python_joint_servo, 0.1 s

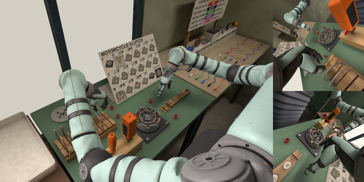R joints 37 45 -27 91 -123 101 86, 453 -204 116, 0 0 -100, -9 100 0, 58, tips 13 -9 104, 13 87 105, 5 36 63. L joints 50 23 -13 74 107 -121 -26, 537 141 160, 8 5 -100, 12 99 5, 18, tips 13 -24 105, 20 -54 105, 5 -54 106. Torso joints 301. Base. Camera 77 412 709, 52 -56 -65, -70 -72 6
right.servo_j([0.645, 0.793, -0.465, 1.596, -2.153, 1.766, 1.497])
right.gripper.move(0.058)
right.move_thumb(0.013, -0.009, 0.104)
right.move_index(0.013, 0.087, 0.105)
right.move_middle(0.005, 0.036, 0.063)
left.servo_j([0.877, 0.409, -0.234, 1.295, 1.874, -2.112, -0.460])
left.gripper.move(0.018)
left.move_thumb(0.013, -0.024, 0.105)
left.move_index(0.020, -0.054, 0.105)
left.move_middle(0.005, -0.054, 0.106)
torso.move(0.301)
base.move(0.000, 0.000, 0.000)

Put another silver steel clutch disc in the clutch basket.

right.servo_j([0.644, 0.793, -0.464, 1.597, -2.153, 1.766, 1.497])
right.move_middle(0.005, 0.036, 0.062)
left.servo_j([0.895, 0.402, -0.199, 1.174, 1.848, -2.062, -0.479])
left.move_thumb(0.013, -0.024, 0.104)
